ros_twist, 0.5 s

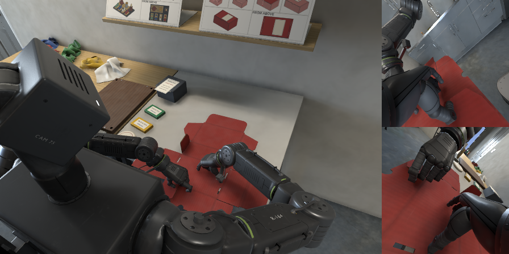R 461 -49 10, 1 1 -100, 17 99 1, 62, tips 12 -12 103, 13 89 104, 5 37 62, -8 34 56, -18 33 50. L 359 16 9, 1 -13 -99, -4 99 -13, 28, tips 12 -12 90, 13 -68 91, 5 -36 62, -8 -34 56, -18 -33 50. Base. Camera -62 -314 817, 62 38 -69, 46 -89 -8

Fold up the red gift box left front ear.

right_twist: {linear: {x: 0.000, y: -0.001, z: 0.000}, angular: {x: 0.00, y: 0.00, z: 0.00}}
right_gripper: {position: 0.047}
right_thumb: {thumb_x: 0.002, thumb_y: 0.002, thumb_z: 0.000}
right_index: {index_x: 0.000, index_y: 0.000, index_z: 0.000}
right_middle: {middle_x: 0.000, middle_y: 0.000, middle_z: 0.000}
right_ring: {ring_x: 0.000, ring_y: 0.000, ring_z: 0.000}
right_little: {little_x: 0.000, little_y: 0.000, little_z: 0.000}
left_twist: {linear: {x: 0.004, y: 0.108, z: 0.130}, angular: {x: -0.01, y: 0.00, z: 0.02}}
left_gripper: {position: 0.029}
left_thumb: {thumb_x: 0.000, thumb_y: 0.000, thumb_z: 0.000}
left_index: {index_x: 0.000, index_y: 0.000, index_z: 0.000}
left_middle: {middle_x: 0.000, middle_y: 0.000, middle_z: 0.000}
left_ring: {ring_x: 0.000, ring_y: 0.000, ring_z: 0.000}
left_little: {little_x: 0.000, little_y: 0.000, little_z: 0.000}
cmd_vel: {linear: {x: 0.000, y: 0.000}, angular: {z: 0.000}}
